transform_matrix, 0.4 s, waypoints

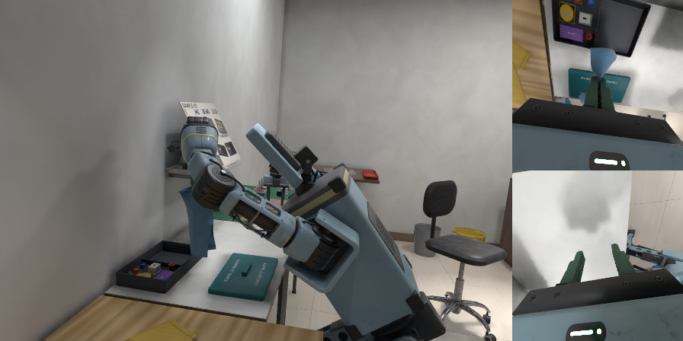R 340 -378 920, 0 1 -100, -99 -16 0, 50. L 525 108 1056, 0 1 -100, -2 -100 -1, 3. Base. Camera 17 1340 1352, 23 -96 -16, -97 -25 6
right matrix: 0.162 -0.987 -0.001 0.340 -0.987 -0.162 0.010 -0.378 -0.010 0.000 -1.000 0.920; gripper: 0.050
left matrix: 1.000 -0.017 0.004 0.525 -0.017 -1.000 0.013 0.108 0.004 -0.014 -1.000 1.056; gripper: 0.003
base: 0.000 0.000 0.000

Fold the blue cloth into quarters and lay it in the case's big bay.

left matrix: 0.999 -0.047 -0.002 0.598 -0.047 -0.999 0.010 0.174 -0.002 -0.010 -1.000 1.058; gripper: 0.001
